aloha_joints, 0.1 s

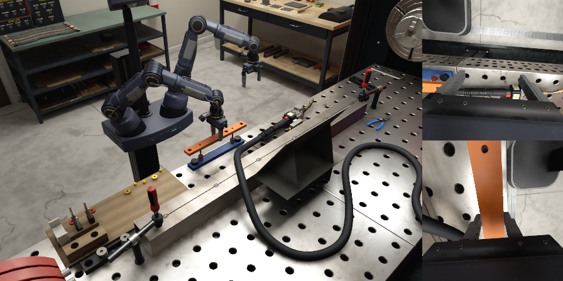R joints -39 63 6 71 -21 63 -36, 417 150 968, 0 0 -100, -100 0 0, 44. L joints 4 9 -45 89 -8 70 -46, 278 531 1099, 0 0 -100, 0 100 0, 110. Torso joints 557. Base. Camera 1516 -765 1988, -63 50 -59, 64 77 -2
[0.070, 0.163, -0.788, 1.560, -0.145, 1.226, -0.801, 1.00, -0.672, 1.092, 0.104, 1.240, -0.366, 1.104, -0.621, 0.40, 0.557, 0.000, 0.000, 0.000]

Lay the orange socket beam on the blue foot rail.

[0.071, 0.164, -0.787, 1.560, -0.143, 1.225, -0.803, 1.00, -0.672, 1.095, 0.103, 1.241, -0.367, 1.100, -0.620, 0.31, 0.557, 0.000, 0.000, 0.000]
